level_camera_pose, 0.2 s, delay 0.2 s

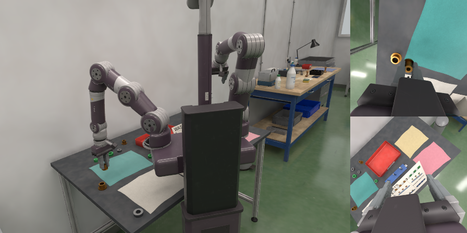R 210 293 1359, -11 84 53, 98 0 20, 94. L -396 660 1108, -1 100 -1, 63 1 78, 20. Base. Camera 761, -1 34 94, 100 4 0
R553573590489584553598500520094 L401665527499600499563501578020 B500500500

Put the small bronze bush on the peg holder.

R553573590489584553598501520094 L409664547499600500578501563014
